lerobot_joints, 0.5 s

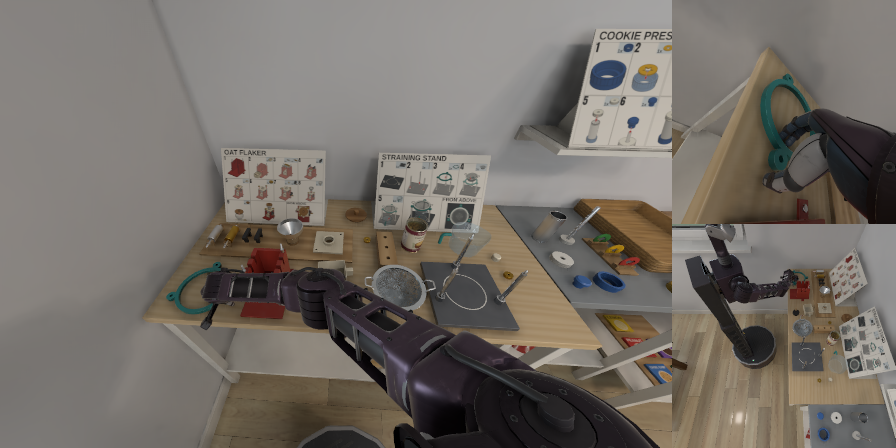R joints 60 -7 -86 47 34 -45 25, 583 141 815, 16 -18 -97, 74 67 0, 47, tips 13 10 104, 20 69 105, 5 69 105, -8 34 55, -18 33 50. Torso joints 711. Base. Head -23 42. Camera 128 -33 1439, 68 -29 -67, -39 -92 0
{"j1.pos": 59.6, "j2.pos": -6.9, "j3.pos": -85.8, "j4.pos": 47.4, "j5.pos": 33.6, "j6.pos": -44.5, "j7.pos": 24.6, "grip.pos": 58, "thumb_x.pos": 12.6, "thumb_y.pos": 9.5, "thumb_z.pos": 104.4, "index_x.pos": 20.1, "index_y.pos": 69.2, "index_z.pos": 105.3, "middle_x.pos": 4.8, "middle_y.pos": 69.1, "middle_z.pos": 104.9, "ring_x.pos": -8.1, "ring_y.pos": 34.2, "ring_z.pos": 55.0, "little_x.pos": -17.8, "little_y.pos": 32.6, "little_z.pos": 49.9, "t1.pos": 710.5, "forward.pos": 0.0, "left.pos": 0.0, "turn_left.pos": 0.0, "pan.pos": -23.1, "tilt.pos": 42.0}

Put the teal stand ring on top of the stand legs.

{"j1.pos": 59.5, "j2.pos": -6.8, "j3.pos": -85.7, "j4.pos": 47.3, "j5.pos": 33.5, "j6.pos": -44.4, "j7.pos": 24.6, "grip.pos": 45, "thumb_x.pos": 12.6, "thumb_y.pos": 14.6, "thumb_z.pos": 104.5, "index_x.pos": 20.1, "index_y.pos": 64.2, "index_z.pos": 105.3, "middle_x.pos": 4.8, "middle_y.pos": 63.4, "middle_z.pos": 104.9, "ring_x.pos": -8.1, "ring_y.pos": 34.3, "ring_z.pos": 55.2, "little_x.pos": -17.6, "little_y.pos": 32.6, "little_z.pos": 50.0, "t1.pos": 710.5, "forward.pos": 0.0, "left.pos": 0.0, "turn_left.pos": 0.0, "pan.pos": -23.1, "tilt.pos": 42.0}
